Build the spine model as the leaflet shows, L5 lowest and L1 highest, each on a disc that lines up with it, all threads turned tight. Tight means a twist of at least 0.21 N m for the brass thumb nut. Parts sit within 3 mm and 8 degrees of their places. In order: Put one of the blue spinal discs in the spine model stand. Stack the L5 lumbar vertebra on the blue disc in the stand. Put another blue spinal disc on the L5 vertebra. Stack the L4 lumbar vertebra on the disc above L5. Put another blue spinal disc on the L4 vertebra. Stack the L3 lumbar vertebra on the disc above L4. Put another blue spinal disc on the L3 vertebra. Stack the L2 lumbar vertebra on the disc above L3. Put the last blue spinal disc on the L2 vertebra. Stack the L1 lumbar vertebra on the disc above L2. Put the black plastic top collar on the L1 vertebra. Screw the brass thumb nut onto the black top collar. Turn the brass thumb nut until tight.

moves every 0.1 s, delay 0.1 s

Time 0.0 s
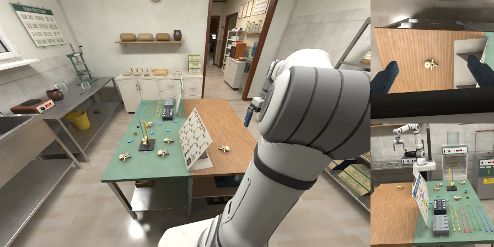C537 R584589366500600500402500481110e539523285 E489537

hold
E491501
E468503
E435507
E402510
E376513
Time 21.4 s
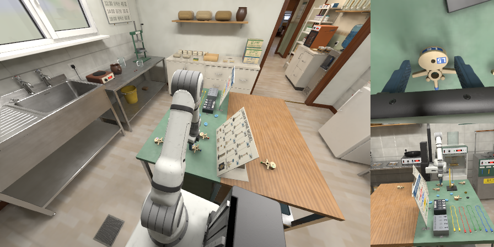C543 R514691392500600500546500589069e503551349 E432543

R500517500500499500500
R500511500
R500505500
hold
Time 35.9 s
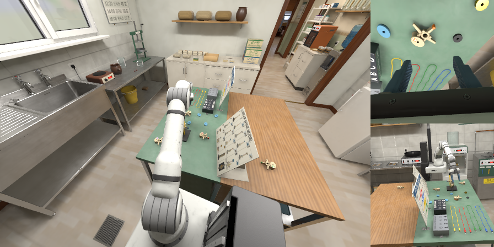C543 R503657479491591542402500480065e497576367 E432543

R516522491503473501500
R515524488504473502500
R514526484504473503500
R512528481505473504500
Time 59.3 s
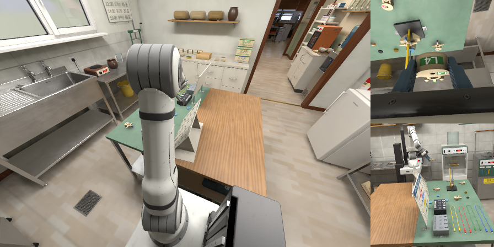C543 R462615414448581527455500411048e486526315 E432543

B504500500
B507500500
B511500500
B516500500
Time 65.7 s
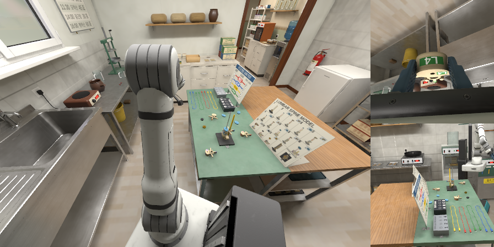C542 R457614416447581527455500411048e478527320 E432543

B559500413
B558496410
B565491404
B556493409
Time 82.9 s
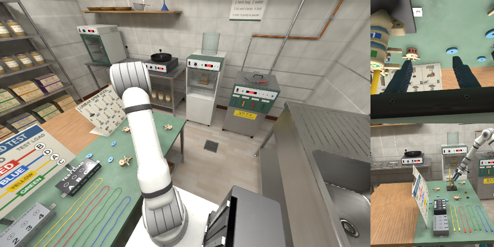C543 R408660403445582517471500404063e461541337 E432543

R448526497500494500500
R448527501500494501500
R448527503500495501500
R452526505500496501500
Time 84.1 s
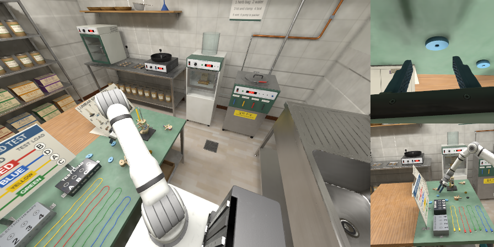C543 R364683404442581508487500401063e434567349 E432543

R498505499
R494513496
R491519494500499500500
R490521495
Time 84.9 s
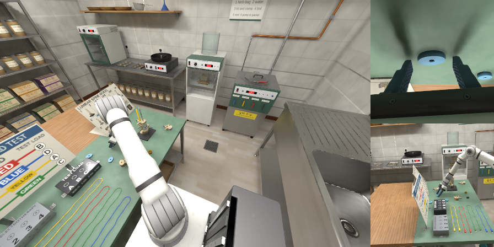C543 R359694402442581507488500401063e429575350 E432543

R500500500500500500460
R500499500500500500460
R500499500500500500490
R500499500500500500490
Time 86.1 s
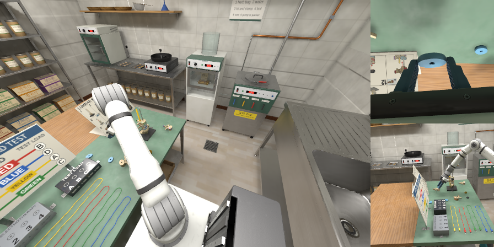C543 R365669406442581510484500401045e437560345 E432543

R522444514500506500500
R523445514500506500500
R527447516500506500500
R531450518500506500500
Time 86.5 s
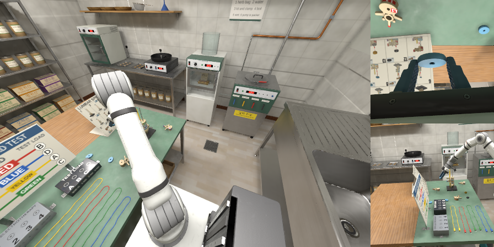C543 R377643412443581515474500403045e449545336 E432543

R537455519500506500500
R543461520500505500500
R548467520500504500500
R551473521500504500500
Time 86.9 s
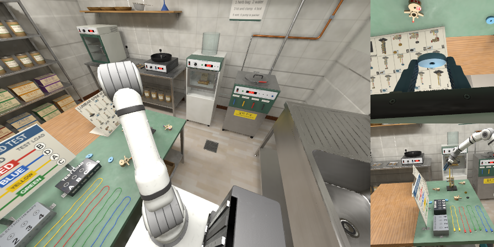C543 R392627420444581519468500405045e457539333 E432543

R550481519500503499500
R547488517500502499500
R537493513
R526497509500501500500
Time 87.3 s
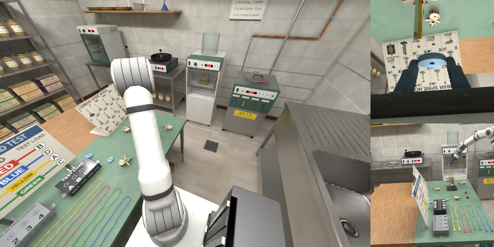C543 R412620427445581521464500407045e467536332 E432543

R514500505
R506501502
R501500501
hold
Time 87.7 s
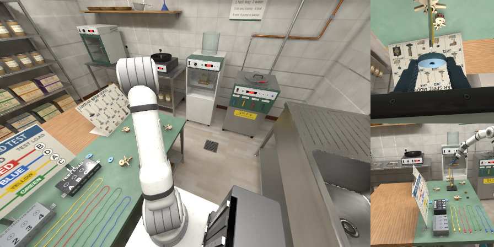C543 R418620429445581522463500407045e470536333 E432543

hold
R500504500
R500511499
R500514499499501500500
R500512500
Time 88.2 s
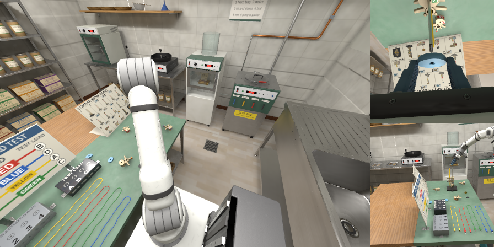C543 R418623429445581522463500407045e470537334 E432543

R500514500
R500520500
R500531500
R500542500
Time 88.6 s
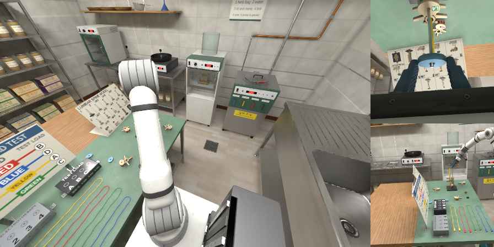C543 R418632429446581522463500407045e469540338 E432543

R500550500
R500551500
R500543499
R500531499
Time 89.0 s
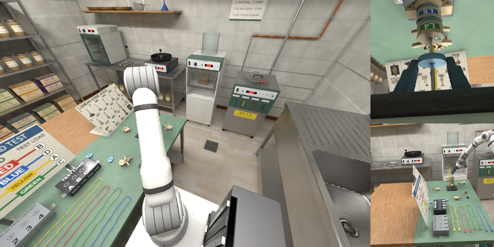C543 R418652429446581522463500407045e467547346 E432543

R500519499
R500510500
R500504500
hold
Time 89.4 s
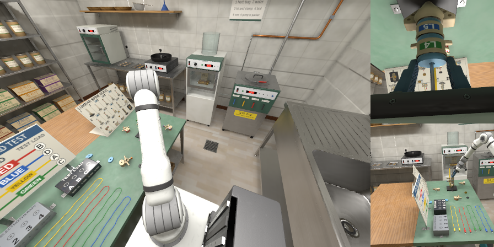C543 R418658429445581522463500407045e466549348 E432543

hold
R500500500
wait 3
R500500500500500500517
hold
hold
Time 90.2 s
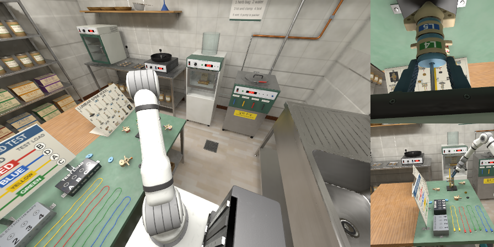C543 R418658429446581522463500407049e466549348 E432543

hold
hold
hold
R501499500
R508497497
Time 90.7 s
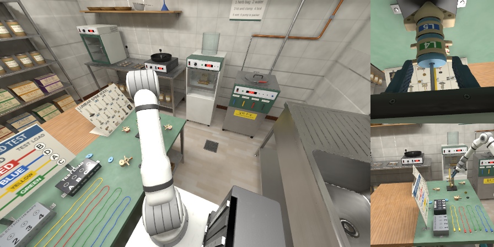C543 R418658429446581522463500407062e466549348 E432543

R516494493
R517491491500501499500
R514490490500503499503
R506490485499507497500
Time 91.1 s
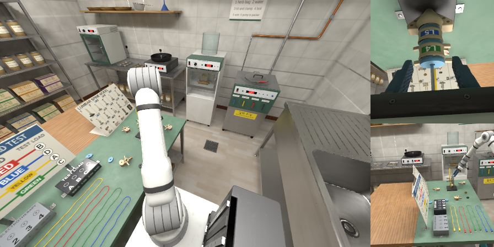C543 R424654426447581523461500408063e470545344 E432543

R499489480498513495500
R493488474496518494500
R490489471495521493500
R490491472495522494500
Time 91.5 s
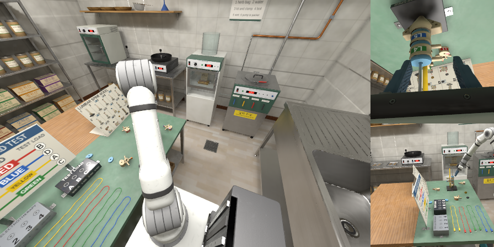C543 R423650417458586529443500418065e468539336 E432543

R490492474496521495500
R490493476495521496500
R489495476495521497500
R488497477496522498500
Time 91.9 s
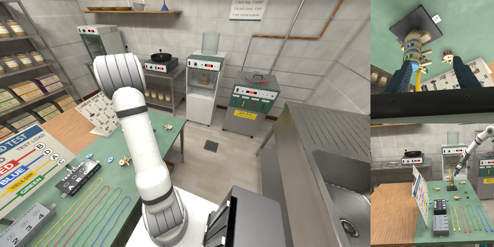C543 R418647405476591534418500442065e462532322 E432543

R488499476496523498500
R487500476496524498500
R487503475496526499500
R486505475497527500500
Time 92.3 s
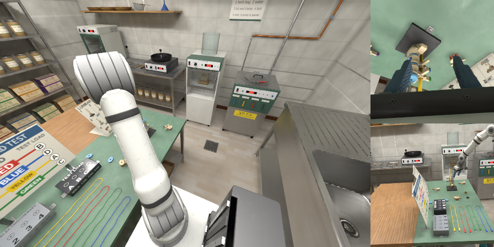C543 R413647396489593535405500469065e458531318 E432543

R485508476499526500500
R484512476500526500500
R484516477501526500500
R484518477502526500500
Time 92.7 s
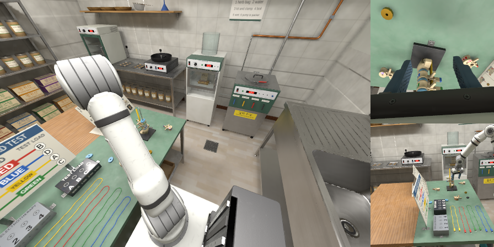C543 R407651385503593536400501507065e451532315 E432543

R484521477503526500500
R483524477504526499500
R484527477505525498500
R484529477506523497500
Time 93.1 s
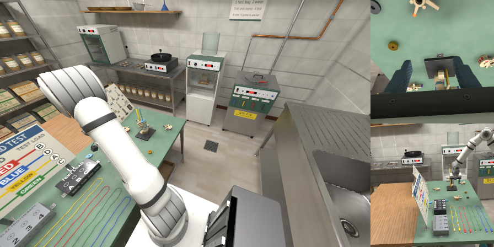C543 R400660376518591537410501544065e439537315 E432543

R484531476507522496500
R485533476507522495500
R487533477506520495500
R489530479505516495500
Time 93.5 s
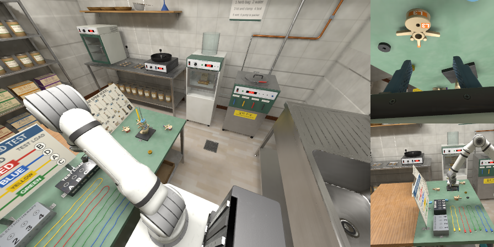C543 R393676364539585536431500573065e419552315 E432543

R492523484504511495500
R495517489503508497500
R498509494
R500503498500501500500
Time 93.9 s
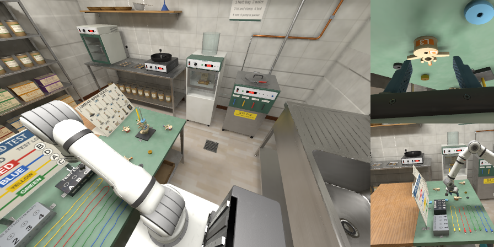C543 R391683359547581535441500581065e411560315 E432543

hold
hold
R505507500500499500500
R509515500500498500500
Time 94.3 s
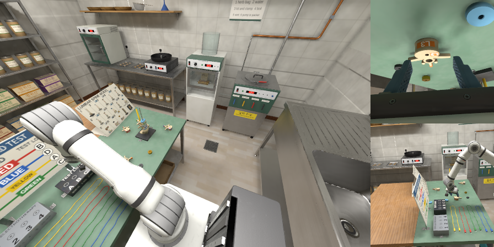C543 R391684359547581535441500581065e410561315 E432543

R511521501500497500500
R511522502
R509518503500499500500
R506513503500499500460
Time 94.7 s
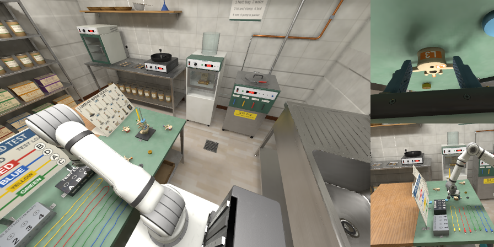C543 R395693360546581536439500579065e409565318 E432543

R503507501500499500460
R500502500500500500460
R500499500500500500460
R500499500500500500460
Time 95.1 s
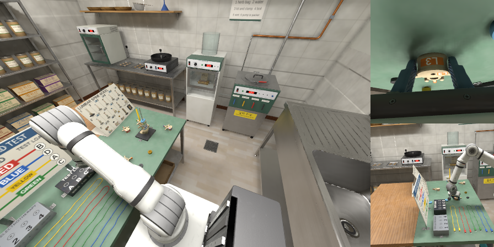C543 R396695360546581536438500579047e408566318 E432543

R500499500500500500490
R500498500500500500490
R500492501500499500490
R500484503500498500500
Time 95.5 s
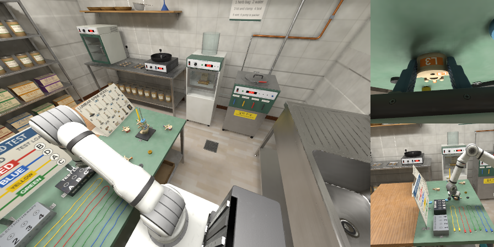C543 R396694360546581536438500578046e408566318 E432543

R499476509500494500500
R499469516500490500500
R498461523500485500500
R497454527500482500500
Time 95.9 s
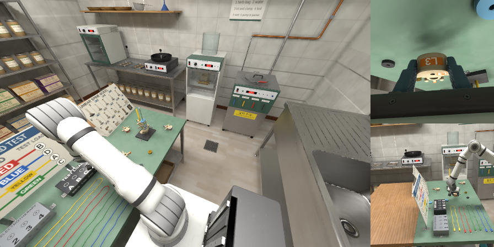C543 R396683365542581541430500571046e413559317 E432543

R495451528501480500500
R495451528501479500500
R495453528500479500500
R495454528500478499500
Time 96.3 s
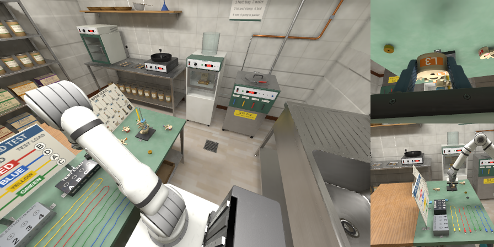C543 R393660379525581553410500543046e429543315 E432543

R495455528501477499500
R496457527501476500500
R499460527500476500500
R500462527500475500500
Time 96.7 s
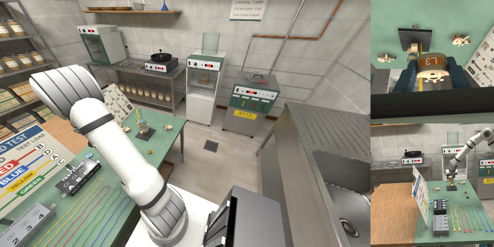C543 R392642391506581558400500510046e442534312 E432543

R502465527500475500500
R504469526500475500500
R507475524500477500500
R508480521500479500500
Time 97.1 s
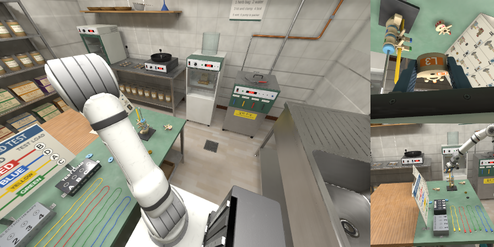C543 R393629401485581556403500474046e453530312 E432543

R509484519501480500500
R510487518501482500500
R511489518501483500500
R512490518500483499500
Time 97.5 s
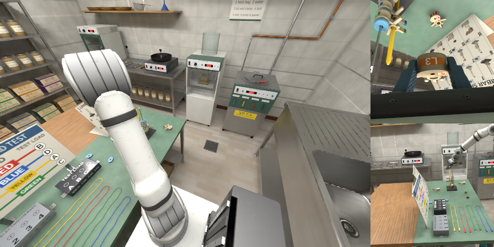C543 R397624408472581551412500452046e458529313 E432543

R515491518500483499500
R516493518500482500500
R519493520500480500500
R523494523500477500500
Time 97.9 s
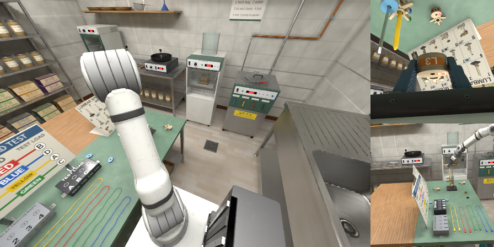C543 R403621416460581542428500431046e463529317 E432543

R527496524500476500500
R527497523501478500500
R523499519501482500500
R517501514500487500500
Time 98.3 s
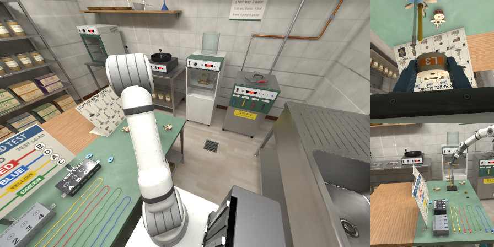C543 R415619427447581526456500410046e469535330 E432543

R512502509500492500500
hold
R501500500500499500500
hold
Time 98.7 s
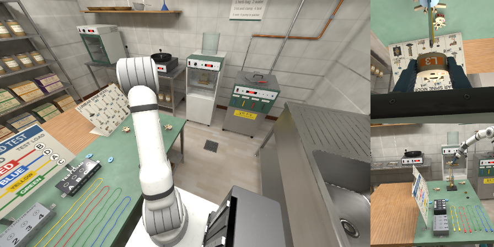C543 R418619429445581522463500407046e470536333 E432543

hold
R500507500
R501513500
R501514500
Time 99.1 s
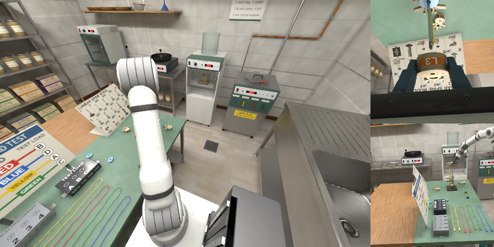C543 R418622429445581522463500407046e470537334 E432543

R501513500
R500516499
R500521499
R500528500
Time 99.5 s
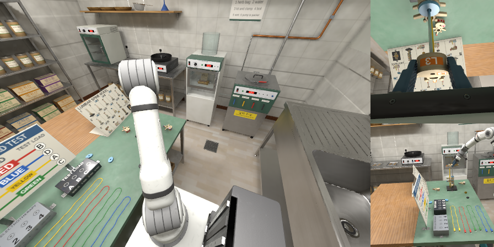C543 R418629429445581522463500407046e469539337 E432543

R500534500
R500542500
R500547499
R500541499
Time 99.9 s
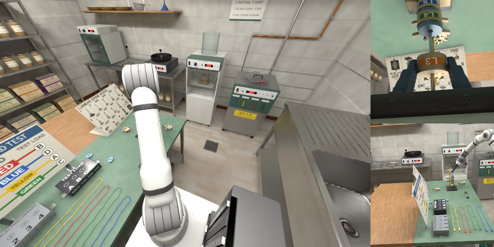C543 R418644429445581522463500407046e468543341 E432543

R500529500
R501516499
R501508499
hold
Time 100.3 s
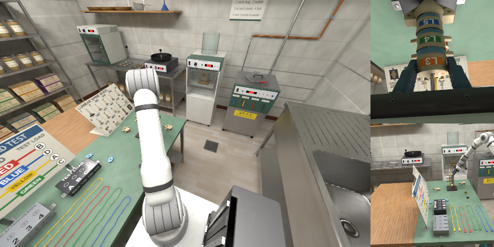C543 R418655429445581522463500407046e467548347 E432543

hold
R500500500
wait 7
R500500500500500500515
hold
hold
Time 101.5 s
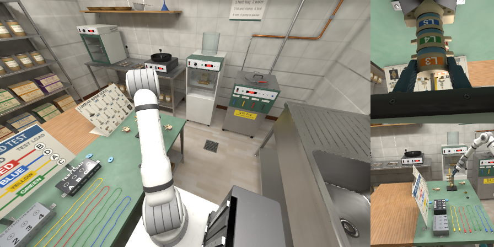C543 R418655429445581522463500407047e467548347 E432543

hold
hold
hold
R502499499
R510496496
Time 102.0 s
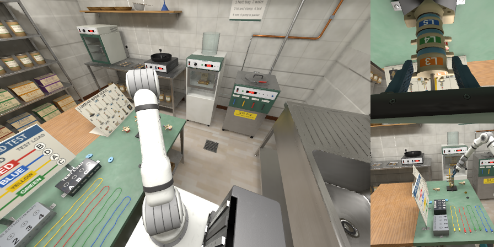C543 R418655429445581522463500407061e467548347 E432543

R517492493
R520491490500501500500
R517493485500502500503
R512496474500503499500
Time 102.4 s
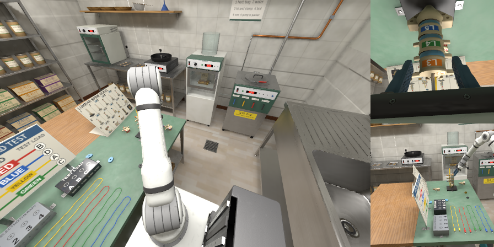C543 R424652426445581522462500407061e470545344 E432543

R506498463
R493504454499500499500
R479512451499497499500
R466518454499492499500
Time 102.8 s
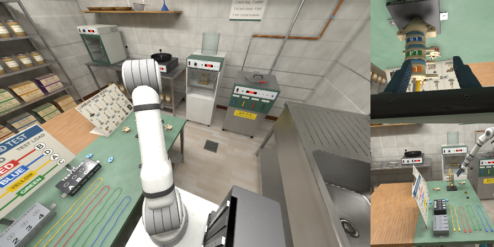C543 R424653409446581523460500408064e469537334 E432543

R460521459500489500500
R456523464500487500500
R454525467500486500500
R453526470499486500500
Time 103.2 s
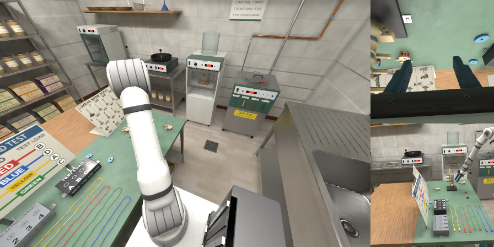C543 R410661394444582516473500404064e462538333 E432543

R453526471499485501500
R454526472500485501500
R455527472500486501500
R459525474500487501500
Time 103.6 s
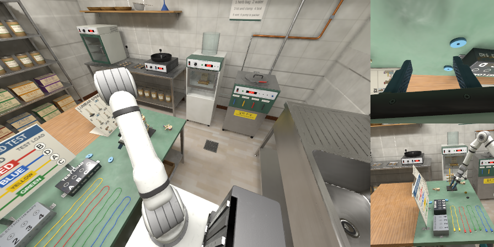C543 R390672381442581503495500400064e449546337 E432543

R465523477500488501500
R475518482500491501500
R484513488500495500500
R492506494500498500500
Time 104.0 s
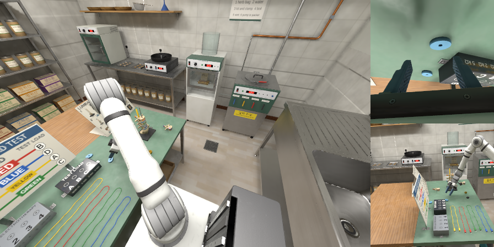C543 R375682372442581493512500401064e437554339 E432543

hold
hold
hold
hold
R497507497500499500500
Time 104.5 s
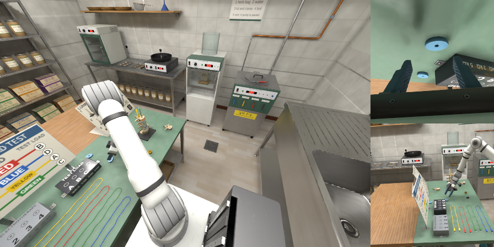C543 R373684370442581492513500401064e435555339 E432543

R495515493500498500500
R492521493500498500500
R492522494
R493518496
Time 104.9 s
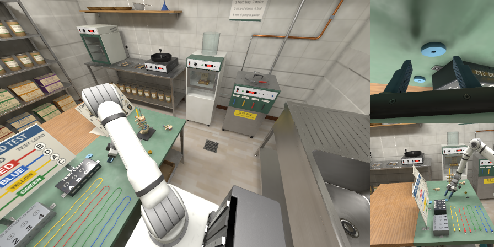C543 R370690368442581491516500401064e431561341 E432543

R495512498500500500460
R498505499500500500460
R500501500500500500460
R500500500500500500460
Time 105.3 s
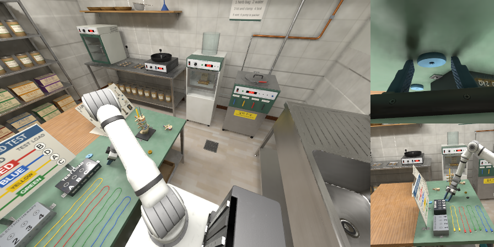C543 R368695367442581491516500401049e429564342 E432543

R500500500500500500460
R500500500500500500490
R500499500500500500490
R501493501500500500490
R503485504
